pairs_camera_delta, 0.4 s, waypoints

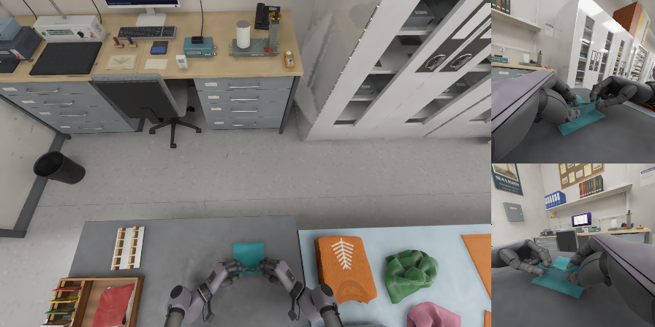R 63 438 785, -80 12 58, -16 -99 -1, 4, tips 15 40 124, 21 59 126, 5 59 125, -12 42 61, -27 38 56. L -20 447 781, 83 12 54, -15 99 1, 4, tips 15 -40 124, 21 -59 125, 5 -60 124, -11 -41 61, -27 -38 55. Base. Camera 1732, 0 -41 -91

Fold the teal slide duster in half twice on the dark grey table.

R: position x=+0 y=+1 z=-3 rotation rx=+0.0 ry=+1.0 rz=+0.4 grip=+20 thumb thumb_x=+0 thumb_y=-13 thumb_z=+0 index index_x=+1 index_y=+8 index_z=+0 middle middle_x=+0 middle_y=+8 middle_z=+1 ring ring_x=+0 ring_y=-2 ring_z=+4 little little_x=+1 little_y=-1 little_z=+4 | L: position x=-2 y=+2 z=-1 rotation rx=-0.5 ry=-1.1 rz=-0.1 grip=+20 thumb thumb_x=+0 thumb_y=+12 thumb_z=+1 index index_x=+1 index_y=-8 index_z=+0 middle middle_x=+0 middle_y=-6 middle_z=+0 ring ring_x=+0 ring_y=+1 ring_z=+5 little little_x=+0 little_y=+1 little_z=+5 | base forward=+0 left=+0 turn_left=+0.0
